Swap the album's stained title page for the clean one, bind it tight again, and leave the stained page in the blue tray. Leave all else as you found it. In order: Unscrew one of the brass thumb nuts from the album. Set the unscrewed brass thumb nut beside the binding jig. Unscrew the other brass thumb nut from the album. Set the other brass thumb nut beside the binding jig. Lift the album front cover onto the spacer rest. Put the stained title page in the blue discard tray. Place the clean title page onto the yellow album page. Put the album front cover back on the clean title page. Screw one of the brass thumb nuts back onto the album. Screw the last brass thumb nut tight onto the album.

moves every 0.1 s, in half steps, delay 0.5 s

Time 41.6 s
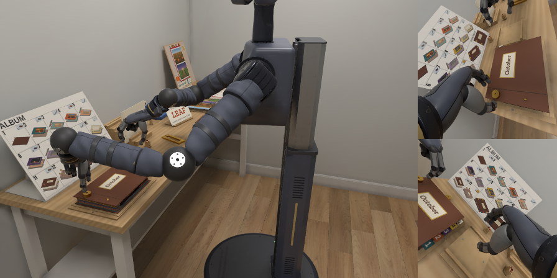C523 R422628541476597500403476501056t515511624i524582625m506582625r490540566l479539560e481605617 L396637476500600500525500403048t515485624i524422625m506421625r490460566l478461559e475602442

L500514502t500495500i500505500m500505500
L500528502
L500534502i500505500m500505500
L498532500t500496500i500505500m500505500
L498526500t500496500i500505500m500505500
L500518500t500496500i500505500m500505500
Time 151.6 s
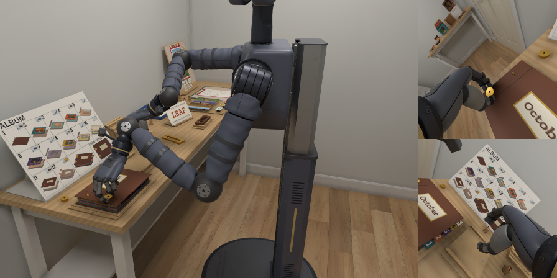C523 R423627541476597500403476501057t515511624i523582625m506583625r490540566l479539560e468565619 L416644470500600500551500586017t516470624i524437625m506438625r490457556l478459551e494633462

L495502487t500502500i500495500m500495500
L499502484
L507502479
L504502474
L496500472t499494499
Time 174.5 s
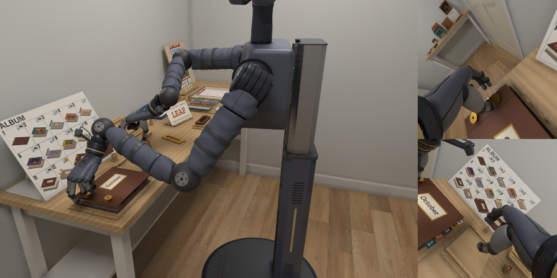C523 R423626541476597500403476501057t515511624i523582625m506583625r490540566l479539560e468565619 L395645469500600500550500586035t508483625i523433625m506432625r490458559l478459553e478623461

L524502522t505506501
L528502510t501508501
L528502504t497510502
L523502505t494510502
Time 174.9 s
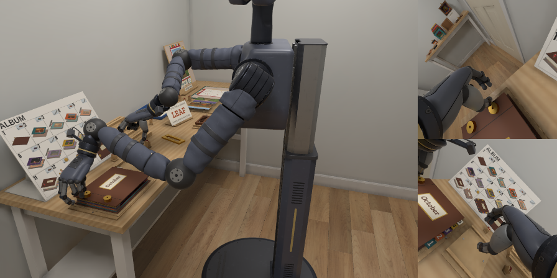C523 R422627541476597500403476501057t515511624i523582625m506583625r490540566l479539560e468565619 L390644471500600500550500586020t512467623i523433625m506432625r490458559l478459553e474621465

L519502508t491508501
L509500506t492504500
Lt497499500i500500501m500500501r500500502l501501502
Lt500497500i500499501r500502503l501501504
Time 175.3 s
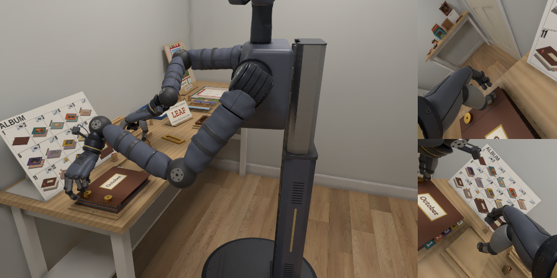C523 R422627541476597500403476501057t515511624i523582625m506583625r490540566l479539560e468565619 L393644475499600500550500586021t523468623i523433625m506432625r490458559l478459553e477623465

Lm501499501r500502504l500500503
Ll500500503
L498500491r500500502
L495502485r500500502
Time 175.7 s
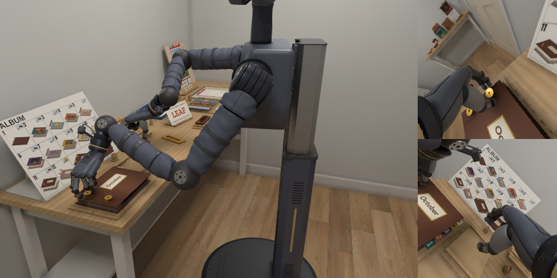C523 R423627541476597500403476501057t515511624i523582625m506583625r490540566l479539560e468565619 L397645477500600500550500586030t514478624i523433625m506432625r490458559l478459553e478624466

L500502480l500501501
L507500477r500500502
L506500473t500495499r500499501
L498500471t500493499l501500501e501496478
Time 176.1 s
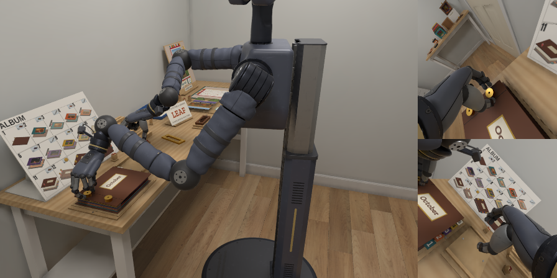C523 R423627541476597500403476501057t515511624i523582625m506583625r490540566l479539560e468565619 L396645476500600500550500586028t515475624i523432626m507432626r490460563l478460557e478624465

L486500472t501490499
L474500476500500500500t503489499
L467498493t505490499
L467498511
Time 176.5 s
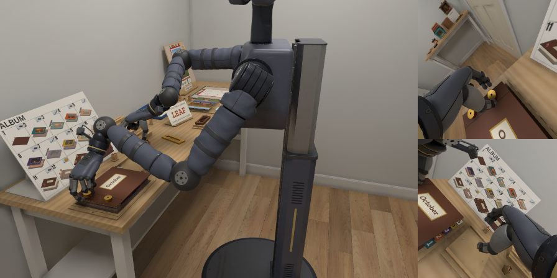C523 R423627541476597500403476501057t515511624i523582625m506583625r490540566l479539560e468565619 L397645473500600500551500586034t515481625i523432626m507432626r490460565l478461559e479625463

L478498528
L497500534t502502500
L513500527t500505501
L524502520t499508502
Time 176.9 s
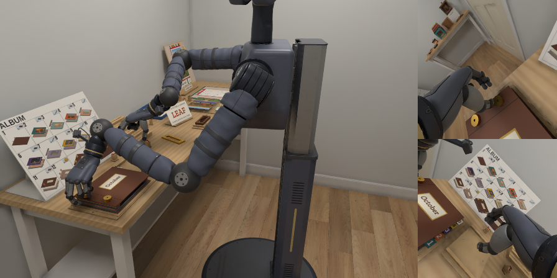C523 R423626541476597500403476501057t515511624i523582625m506583625r490540566l479539560e468565619 L394645467500600500551500586027t512474624i523432626m507432626r490460566l479461559e477622461

L528502510t497510502
L530502502t494511502
L525502506t491511501
L521504509t489508500
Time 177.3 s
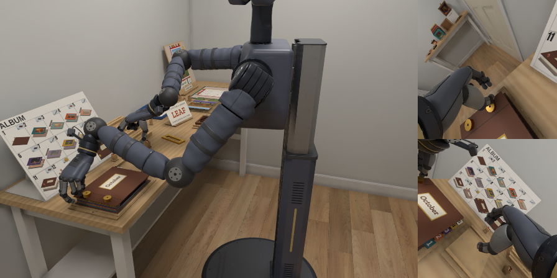C523 R422627541476597500403476501057t515511624i523582625m506583625r490540566l479539560e468565619 L390645473500600500551500586020t517466623i523432626m507432626r490460566l479461559e475621465

hold
L502500502t500498500
L500500502t502496500
Lt503496500
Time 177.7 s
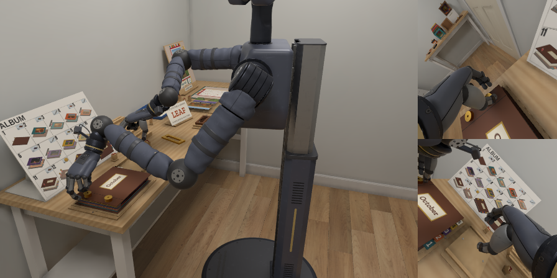C523 R422627541476597500403476501057t515511624i523582625m506583625r490540566l479539560e468565619 L395644476500600500551500586028t521475625i523432626m507432626r490460566l479461559e477624465

Lt502494500i500505500m500505500
L500500500t501494500m500506500
L500502502t500494500i500506500m500506500
Lt500495500i500506500m500506500
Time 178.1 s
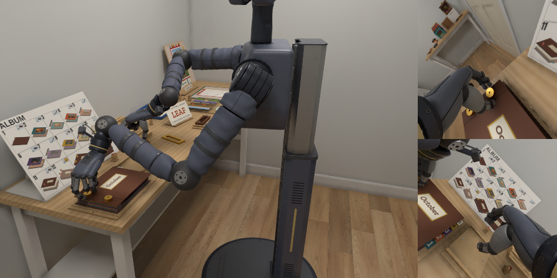C523 R423627541476597500403476501057t515511624i523582625m506583625r490540566l479539560e468565619 L397645476500600500550500586032t513478625i523432626m507432626r490460566l479461559e478624465

Lt500498499i500502499m500502499
Lt501490497i499505498m499506497r500500499l500500499
L500502502500506500500t502482494i499508497m499509495r500500497l500500497
L500500502500540500500t503477492i498511496m499511495
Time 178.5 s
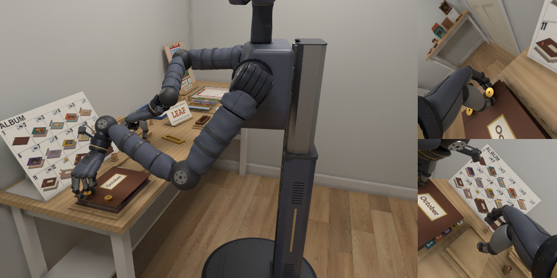C523 R423627541476597500403476501057t515511624i523582625m506583625r490540566l479539560e468565619 L397645477500600500551500586021t515472625i524436626m507436626r490460566l479461559e478624465

L500500500500576500500r500500497e532506427
L500500498500592500500i498511496m500511495r500500497l501499498
L500500498500596500500t501479493l501499498
L500500500502596500500m500510496r500500497l500499498
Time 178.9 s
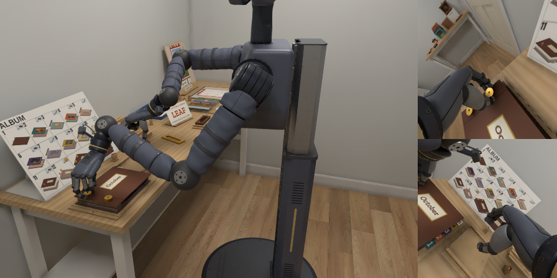C523 R422627541476597500403476501057t515511624i523582625m506583625r490540566l479539560e468565619 L397645477500600500551500586018t515471624i524438625m506438625r490460565l479461559e478624465

L500500502502596500500
L502500502502596500500t499479492r500500497l500500498
L502500500500596500500
L502500502500596500500t498479493r500499498l500499498
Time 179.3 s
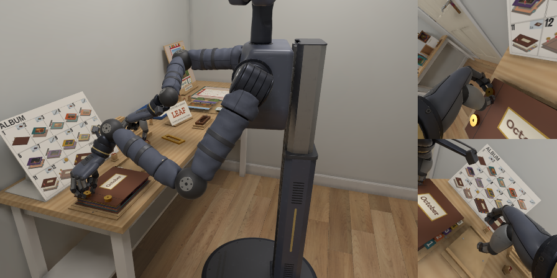C523 R423626541476597500403476501057t515511624i523582625m506583625r490540566l479539560e468565619 L397645477500600499589500546016t517469624i523438625m506439625r490460561l479460556e485624448

L502500502502594498500
L502500500502594498500
L502500500500596500500r499499499l500500499
L502500502500598500500
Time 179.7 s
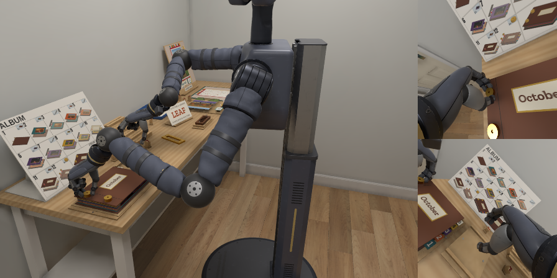C523 R423627541476597500403476501057t515511624i523582625m506583625r490540566l479539560e468565619 L397645477500600499597500475016t517469624i524438625m506439625r491460559l479459553e488617433

L502500502502592500500
L502498502502558500500t497478492r500499499
hold
hold
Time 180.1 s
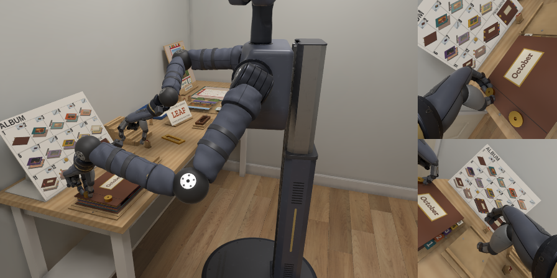C523 R422627541476597500403476501057t515511624i523582625m506583625r490540566l479539560e468565619 L397645477500600499557499418016t517469624i524438625m506439625r491459557l478458552e480609431

hold
Lt497484495i499509498m500507497
L500496502t499494499i500503499m500503499
L500494500t501501500i500499500m500499500
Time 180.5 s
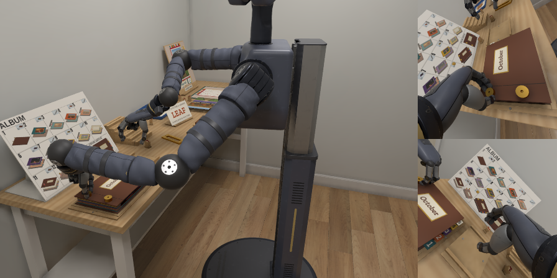C523 R422627541476597500403476501057t515511624i523582625m506583625r490540566l479539560e468565619 L396645477500600500509500400016t517470624i523438625m506439625r490458556l478459551e471604436

L500488500t501502500i500497500m500498500
L500470500t500503500i500496500m500497500
L502454498500498500500t500503500i500496500m500496500
L514460493500490500500t499511500i500489500m500487500r500500503l500500503
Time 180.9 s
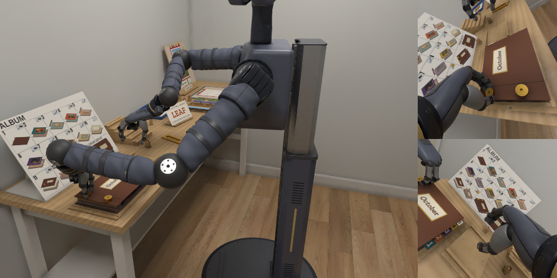C523 R422627541476597500403476501057t515511624i523582625m506583625r490540566l479539560e468565619 L397645477500600500508500400017t516470624i524438625m506439625r490458556l478459551e471604437

L526472483500478500500t499511500i500488500m500486500r500501504l500501503
L543470470500462500500r500502507l501502506
L555460463500450500500t499504500r500501504
L562456460500444500500r500500504l500500503
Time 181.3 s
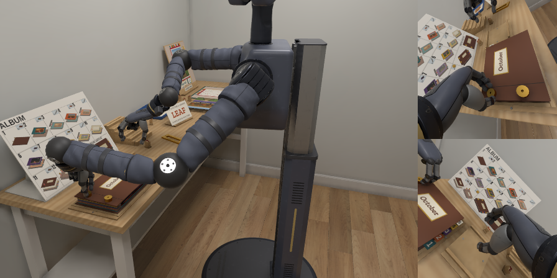C523 R422627541476597500403476501057t515511624i523582625m506583625r490540566l479539560e468565619 L397641477500600500509500400023t517473625i524435625m506436625r490458556l478459551e471603435

L562454460500444500500r500500502l500500502e584486434
L562454460500444498500r500500502l500500502
L561456462500444498500m501500500r500500502
L561456462500444500500r500500502
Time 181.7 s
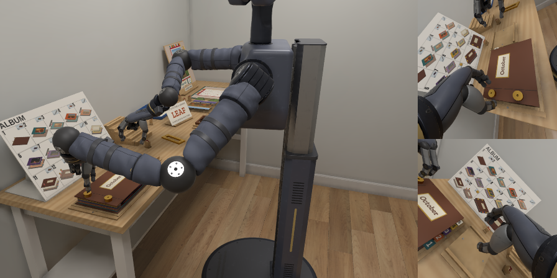C523 R422627541476597500403476501057t515511624i523582625m506583625r490540566l479539560e468565619 L404633472500600500530500405046t516484625i524423625m506422626r490459562l478460556e483603423

L559458464500448500500r500501501e571472464
L547466471500458498500
L533478479500470498500
L517490487500484498500
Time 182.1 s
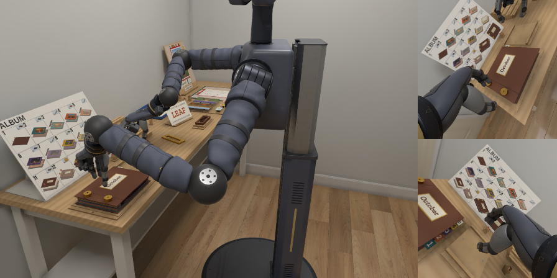C523 R422627541476597500403476501057t515511624i523582625m506583625r490540566l479539560e468565619 L417623463500600500567500426048t515485625i524422625m506421626r490459565l478460559e501598409

hold
hold
hold
hold
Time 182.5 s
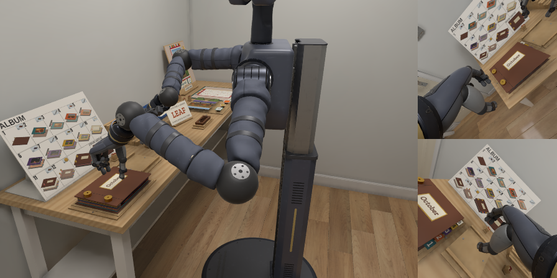C523 R423626541476597500403476501057t515511624i523582625m506583625r490540566l479539560e468565619 L428614456499600500588501453048t515485625i524422625m507421625r490460566l478460559e513594404

hold
hold
hold
hold
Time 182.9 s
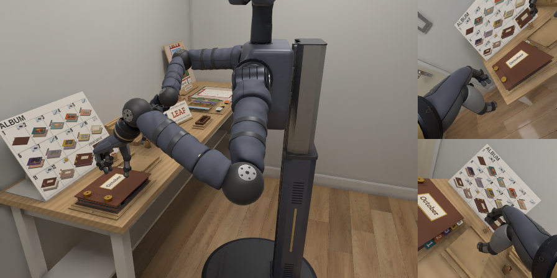C523 R422627541476597500403476501057t515511624i523582625m506583625r490540566l479539560e468565619 L430614455500600500590500457048t515485625i524422625m507421625r490460566l478460559e514595404

hold
hold
hold
hold
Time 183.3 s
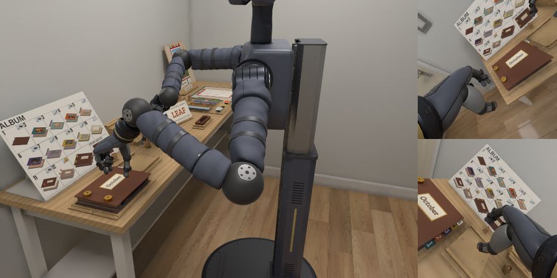C523 R423627541476597500403476501057t515511624i523582625m506583625r490540566l479539560e468565619 L430614455500600500590500457048t515485625i524422625m507421625r490460566l478460559e514595404

hold
hold
hold
hold
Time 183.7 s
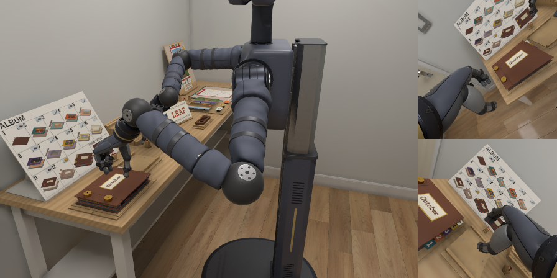C523 R423627541476597500403476501057t515511624i523582625m506583625r490540566l479539560e468565619 L430614455500600500590500457048t515485625i524422625m507421625r490460566l478460559e514595404

done
